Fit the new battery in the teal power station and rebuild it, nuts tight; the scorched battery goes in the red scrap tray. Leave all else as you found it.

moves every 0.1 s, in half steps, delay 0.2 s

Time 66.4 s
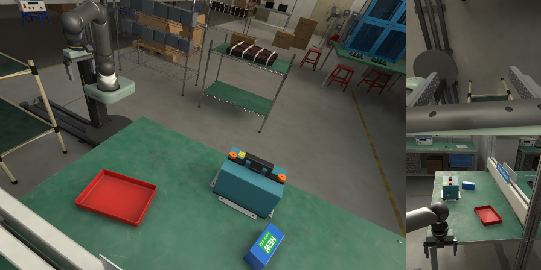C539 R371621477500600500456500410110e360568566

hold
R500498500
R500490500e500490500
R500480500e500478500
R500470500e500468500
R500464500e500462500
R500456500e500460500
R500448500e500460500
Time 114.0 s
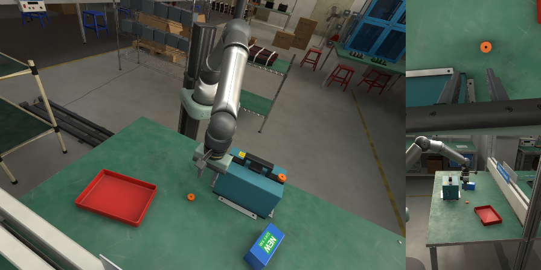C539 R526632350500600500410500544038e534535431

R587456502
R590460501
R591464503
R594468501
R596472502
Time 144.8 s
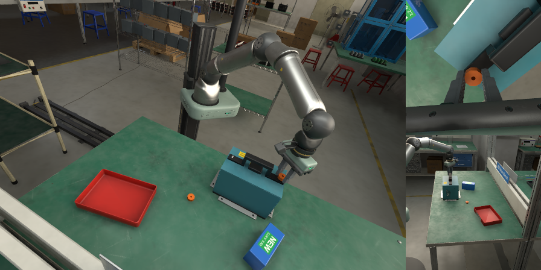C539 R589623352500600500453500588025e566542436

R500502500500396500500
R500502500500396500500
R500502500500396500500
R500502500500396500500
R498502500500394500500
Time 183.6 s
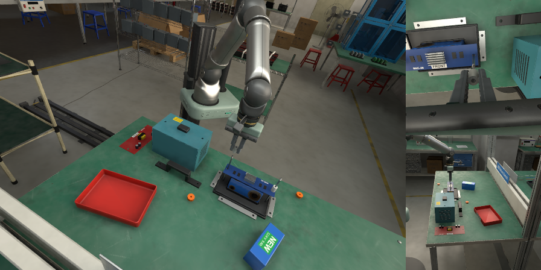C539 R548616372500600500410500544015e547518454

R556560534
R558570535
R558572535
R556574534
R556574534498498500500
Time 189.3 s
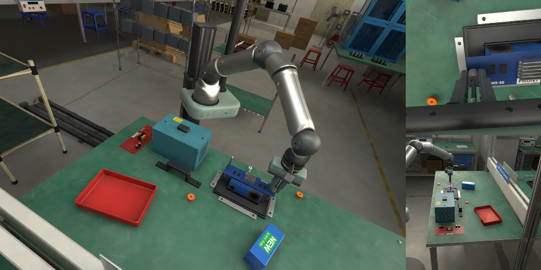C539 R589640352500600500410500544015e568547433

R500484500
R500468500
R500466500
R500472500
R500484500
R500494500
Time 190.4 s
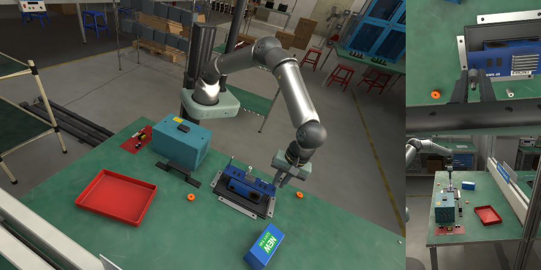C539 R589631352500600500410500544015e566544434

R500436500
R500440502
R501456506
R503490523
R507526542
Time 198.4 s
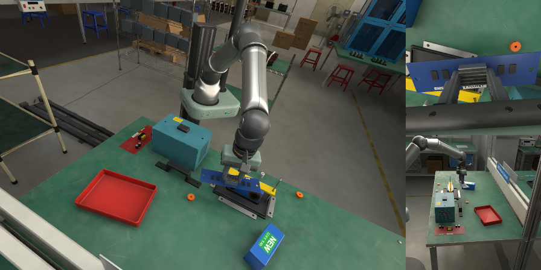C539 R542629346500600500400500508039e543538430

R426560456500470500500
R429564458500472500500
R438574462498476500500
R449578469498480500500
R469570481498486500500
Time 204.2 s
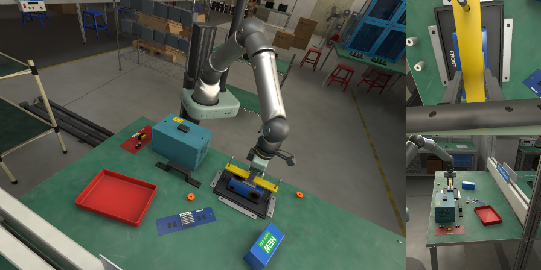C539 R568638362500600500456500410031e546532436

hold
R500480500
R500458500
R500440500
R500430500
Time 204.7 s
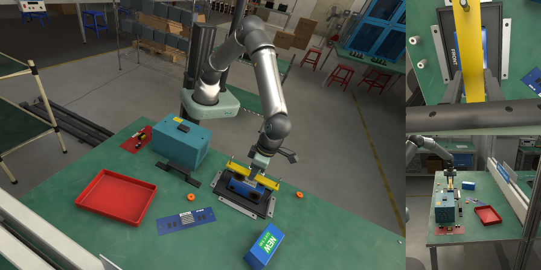C539 R569634362500600500456500410031e546530438

R498424500
R496428501
R476446505
R453464509
R426492513
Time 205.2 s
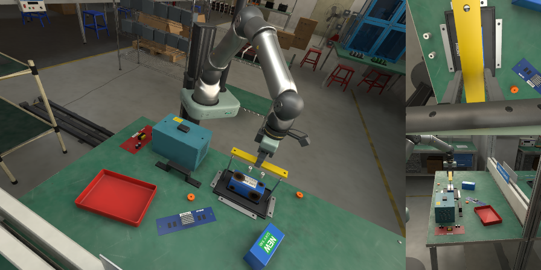C539 R568615362500600500456500410031e543524444

R408516517
R400530520
R400534520
R400534520
R400534520502500500500
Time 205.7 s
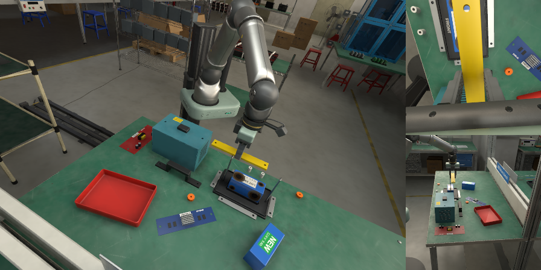C539 R544617366500600500456500410031e533520448

R400536520
R400536518e470502496
R400534518e471504494
R402534518
R400536520
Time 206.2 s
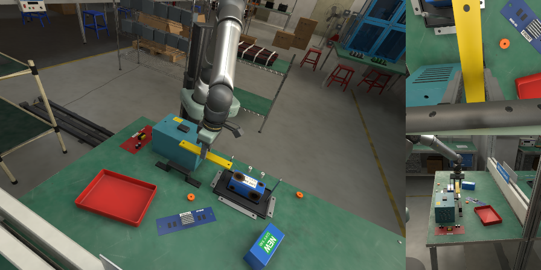C539 R519626371500600501456501410031e525520448

R400534520
R402534520
R402534518
R400536520
R400538518
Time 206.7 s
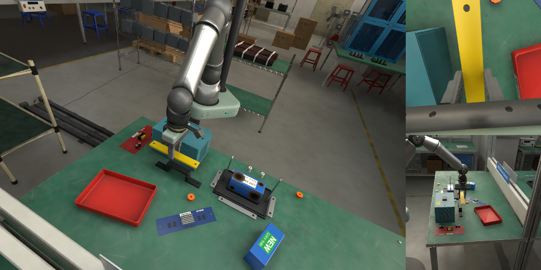C539 R491635376500600501456501410031e514523445

R404542519
R408548517
R417560515
R430570514
R456566507
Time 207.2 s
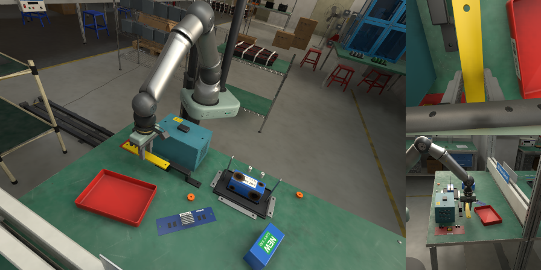C539 R464647381500600501456501410031e499531440

R481556504
R496538501
R500522500
hold
R502502500500500500517
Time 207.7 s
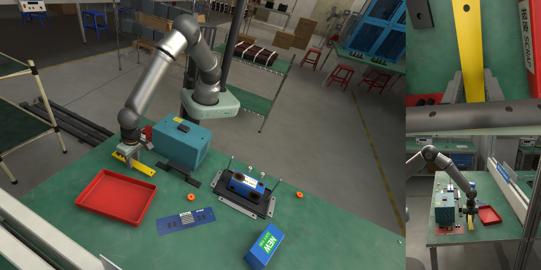C539 R453663383500600501456501410031e490541435

hold
hold
hold
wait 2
R500480500
R500456498
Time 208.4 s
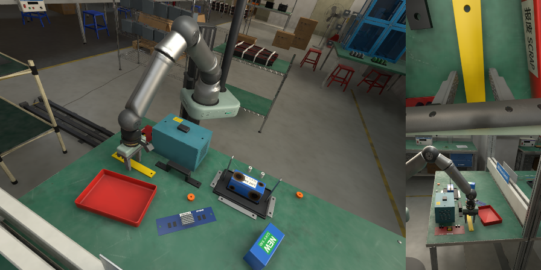C539 R453665383500600501456500410048e490541434

R509430498
R521412496500500500528
R540408494
R557416490
R572430487
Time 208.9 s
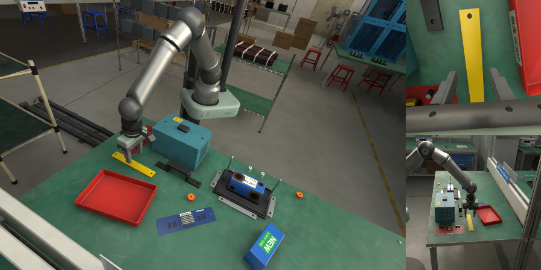C539 R455650382500600500456500410066e494533440

R581440484
R590450482
R594460481
R596466481
R598472482
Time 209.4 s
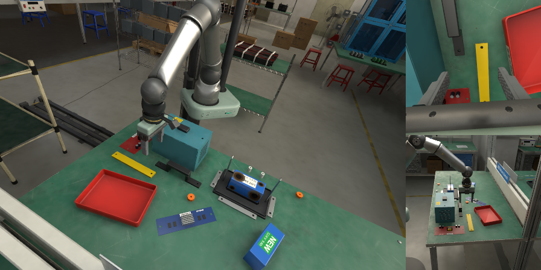C539 R479630378500600500456500410076e510521448

R600476480e548490506
R600482480
R602484481
R602486481
R603488479
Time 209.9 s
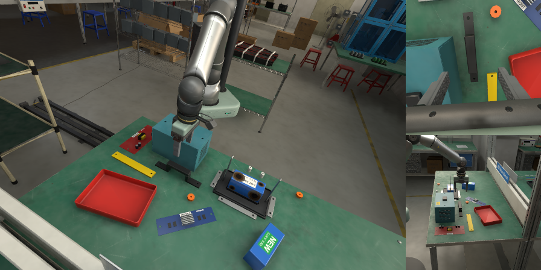C539 R507623373500600501456500410076e522519450

R603490479
R602494481
R602498481
R602504481
R602510481
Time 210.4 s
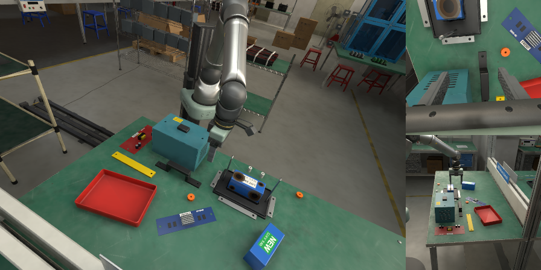C539 R533620368500600500456500410076e530520448

R598520480
R594534481
R577552485
R555564491
R528554494
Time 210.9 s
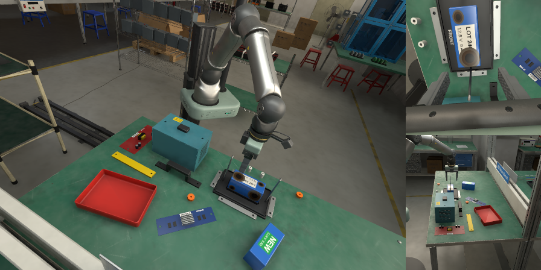C539 R561625363500600501456500410076e542526442

R511536498
R500516500
hold
R500500500
R500500500
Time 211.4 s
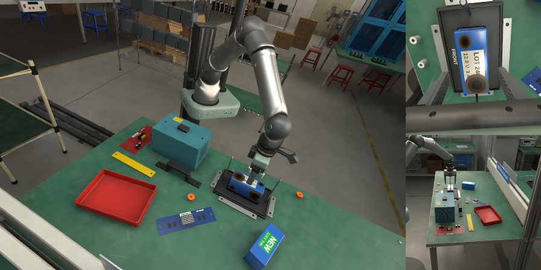C539 R568637362500600501456500410076e546532436

R500502500
R500518500
R500536500
R500548500
R498552500
R500542500498500500500
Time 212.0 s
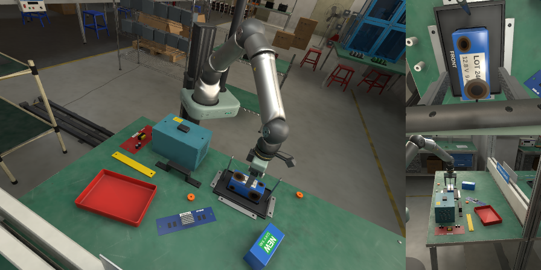C539 R569644362500600501456500410076e547535434

R500528500
R500512500
hold
hold
R500500500500500500460
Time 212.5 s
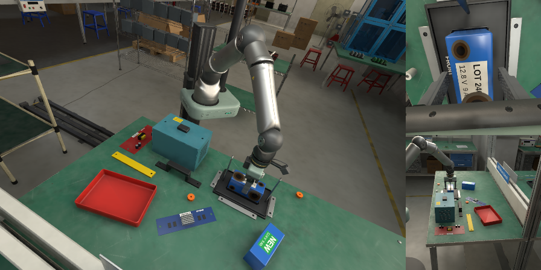C539 R568650362500600500456500410076e547537431

R500500500500500500460
R500500500500500500460
R500500500500500500490
R500492500500500500490
R500476500500500500490
R500462500
R500456500
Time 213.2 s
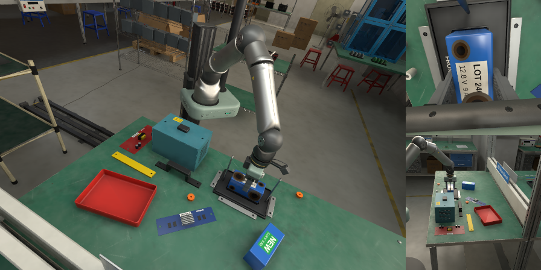C539 R568650362500600500456500410056e547537432

R500462500
hold
hold
hold
R500474500
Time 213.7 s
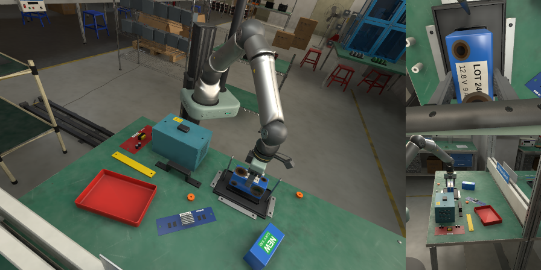C539 R568643362500600500456500410056e547534434

R500452500
R500434500
R500424500
R500418500
R500420500
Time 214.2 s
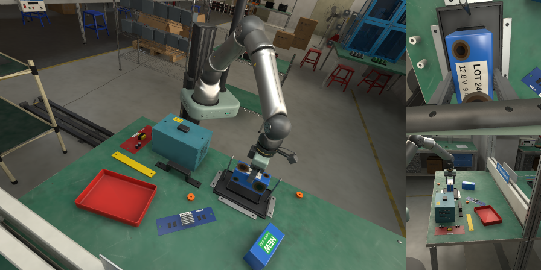C539 R568633362500600500456500410056e545530439

R500420500
R500420500
R494426499
R480436498
R448460493
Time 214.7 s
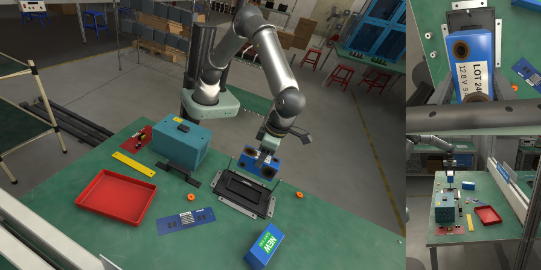C539 R568612362500600500456500410056e543524444

R419486487
R403510486
R399520485
R399526487
R397528484
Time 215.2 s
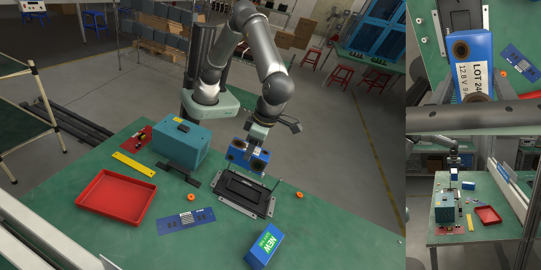C539 R552607359500600500456500410056e537523445

R399526485
R399524485500498500500
R399526487e466520477
R399526485
R399526485
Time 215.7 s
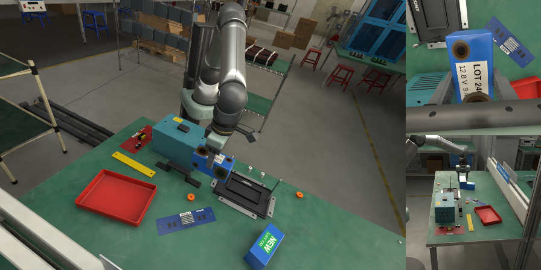C539 R524616354500600500457500410056e526526439

R399524485
R399524487
R399526487
R399526485
R401526485
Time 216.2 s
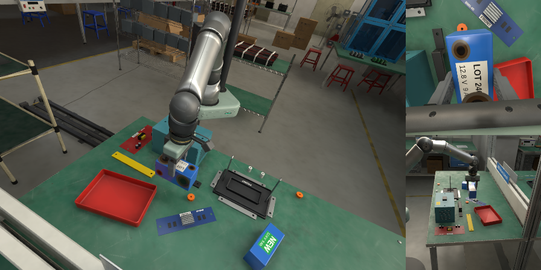C539 R492626349500600500457500410056e511537431

R401526485
R399526485
R403524486
R415520488
R439512491
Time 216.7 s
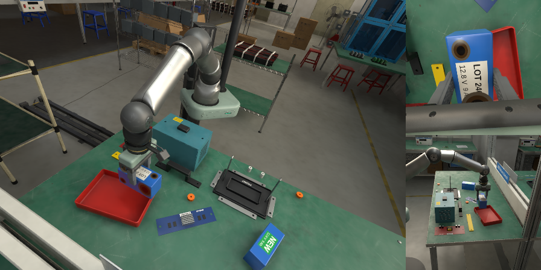C539 R464635344500600501457501410056e496552424

R462506494
R484498499
hold
hold
R500494500500498500500
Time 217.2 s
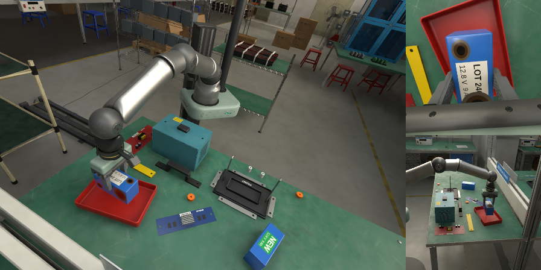C539 R452639342500600500457500410056e490560422

R500494500
hold
hold
hold
R500506500
R500520502
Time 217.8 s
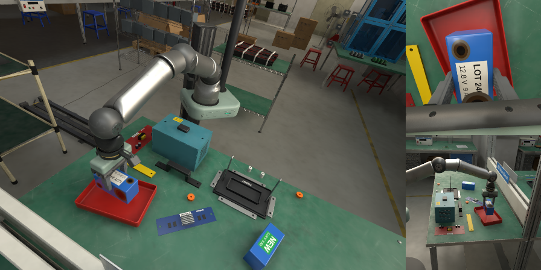C539 R452639342500600500458500409056e490560422

R500536502
R500540502
R500534500
R502522500
R502514500
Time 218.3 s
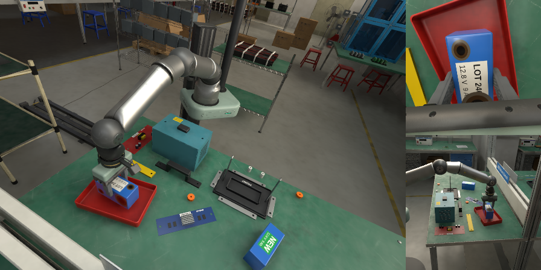C539 R451648343500600500458500409056e490563421

R500506500
R500500502
R500502502500498500520
hold
hold
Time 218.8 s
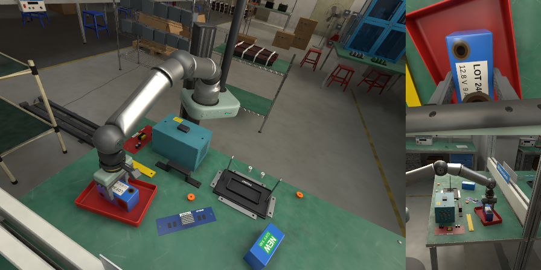C539 R451652342500600500458500409073e489565420

hold
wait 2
R500480500
R500458500
R500440500
R504434499
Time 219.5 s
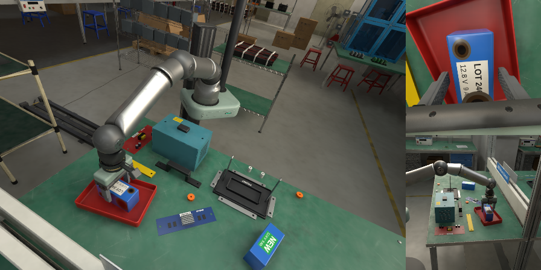C539 R451649343500600500458500409076e490563420

R524444495501494504500
R550464488503486507500
R576486477504478511500
R592500472505472515500
R600504470505470515500
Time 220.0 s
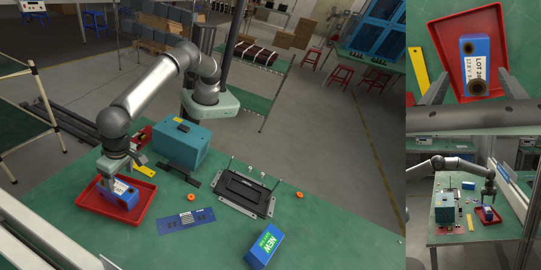C539 R459636341496600501465500406076e497556421

R598504472505472515500
R596506471503472517500
R598506470501470516500
R598504470501470516500
R598504470501472516500
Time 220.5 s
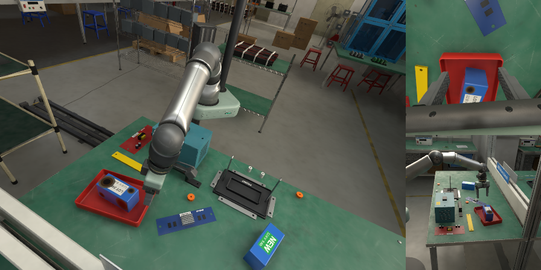C539 R487637333480598501493500400076e517554417

R601506468499472516500
R601506468499472516500
R599504468497470516500
R599504466495470515500
R599504466495472515500
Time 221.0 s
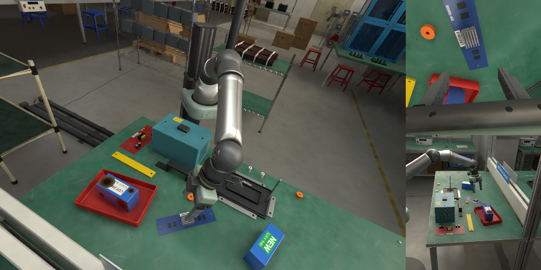C539 R515638324466594493521500402076e535558415

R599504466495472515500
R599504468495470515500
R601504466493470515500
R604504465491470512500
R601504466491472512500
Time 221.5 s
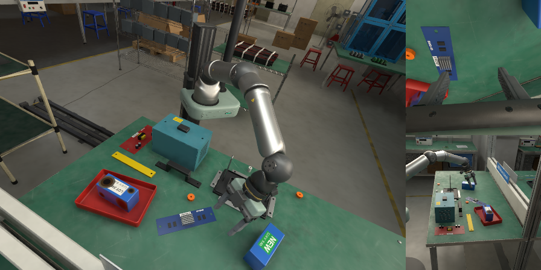C539 R543639315456587477548501412076e552567415

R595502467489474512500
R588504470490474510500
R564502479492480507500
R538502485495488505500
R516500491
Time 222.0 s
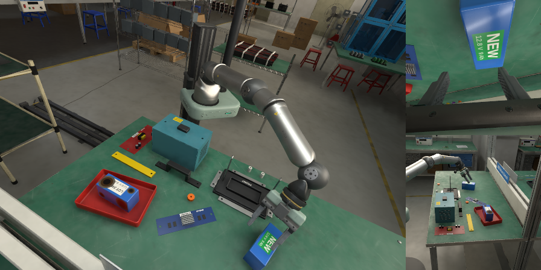C539 R569640307456579458569500427076e564581415

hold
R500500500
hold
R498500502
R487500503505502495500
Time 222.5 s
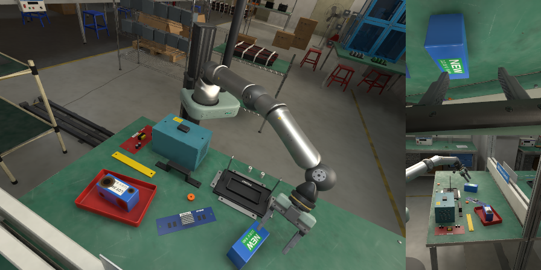C539 R573640306456578455571500430076e565584415

R474500505510502490500
R456502505513504484500
R449500508516506483500
R458500507515506485500
R474500505510502490500
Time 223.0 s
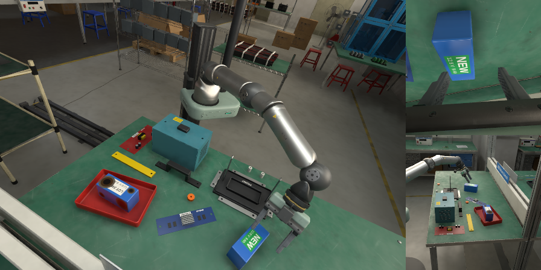C539 R565640307462585463569500428076e557580413

R489500502
hold
R500500500500502500500
hold
hold
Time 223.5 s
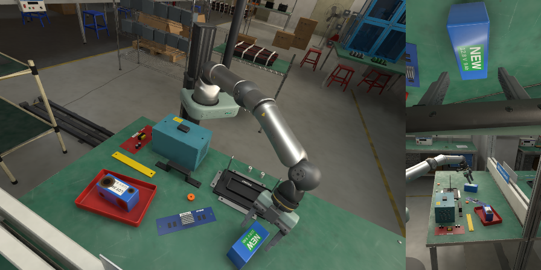C539 R561641307467589469568500427076e554580412

R498518500
R498538500
R500552500
R500554500
R500542500
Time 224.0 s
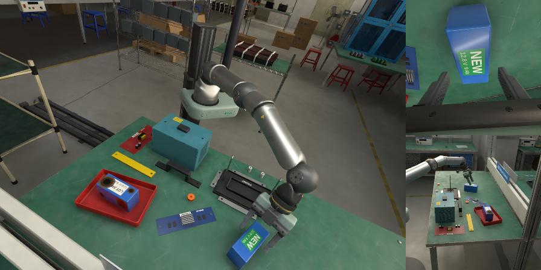C539 R560646307466589469568500426076e554583411

R500528500
R500512500
hold
hold
R500500500500500500460
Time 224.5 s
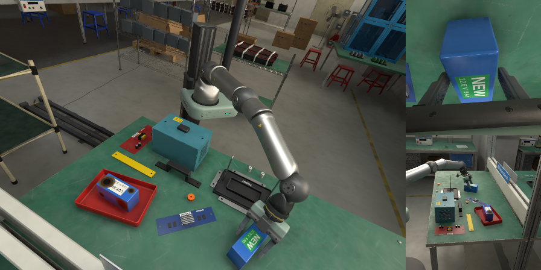C539 R560654307466589469568500426076e554586411

R500500500500500500460
R500500500500500500460
R500500500500500500490
R500490500500500500490
R500476500500500500490
R500460500
